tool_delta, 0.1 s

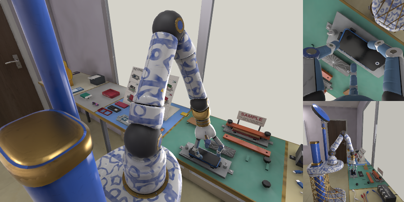R 251 565 528, 23 96 -18, -75 30 59, 73, tips 0 -43 146, 38 22 147, -39 23 147. Base. Camera 623, -1 48 88, 100 3 0

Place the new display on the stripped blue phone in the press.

R500498493500500500499t500500500i500500500m501499500 B500500500
